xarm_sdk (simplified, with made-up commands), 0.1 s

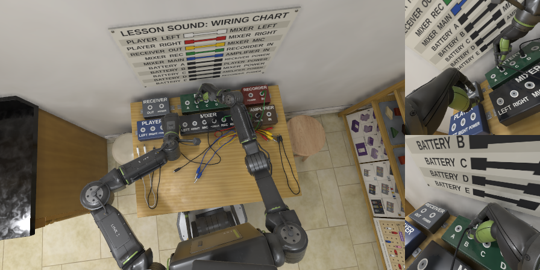R 693 -92 912, -2 64 -77, 100 4 0, 0, tips 15 38 125, 17 53 126, 6 44 68, -10 41 60, -22 40 55. L 589 38 967, 30 -4 -95, -94 14 -30, 6, tips 15 -32 124, 15 -62 126, 6 -43 74, -10 -40 66, -22 -39 60. Base. Camera 283 -8 1965, 21 -5 -98, -26 -96 0
right.set_servo_cartesian([693.2, -92.0, 911.9, 179.7, -39.7, 92.6])
right.set_gripper_position(0)
right.move_thumb(15.3, 38.3, 124.9)
right.move_index(16.8, 52.7, 126.0)
right.move_middle(6.4, 44.2, 67.8)
right.move_ring(-10.0, 41.4, 60.0)
right.move_little(-21.6, 40.4, 54.6)
left.set_servo_cartesian([588.8, 37.6, 967.1, -162.4, 0.1, -98.5])
left.set_gripper_position(51)
left.move_thumb(15.2, -31.8, 124.2)
left.move_index(15.3, -61.8, 125.6)
left.move_middle(6.4, -43.3, 74.2)
left.move_ring(-9.6, -40.4, 66.3)
left.move_little(-21.5, -39.3, 59.6)
base.move(0.0, 0.0, 0.0)

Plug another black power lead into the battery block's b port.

right.set_servo_cartesian([689.6, -92.7, 894.7, 180.8, -39.0, 92.0])
right.move_thumb(15.3, 49.8, 121.4)
right.move_index(17.9, 42.5, 122.6)
right.move_middle(6.4, 44.2, 67.9)
right.move_ring(-10.1, 41.3, 59.4)
right.move_little(-21.2, 40.4, 54.7)
left.set_servo_cartesian([589.5, 37.2, 966.5, -162.5, 0.1, -98.5])
left.set_gripper_position(53)
left.move_thumb(14.9, -31.8, 124.3)
left.move_index(15.2, -62.1, 125.5)
left.move_middle(6.3, -43.3, 74.3)
left.move_ring(-9.6, -40.4, 66.4)
left.move_little(-21.6, -39.3, 58.8)
base.move(0.0, 0.1, 0.0)
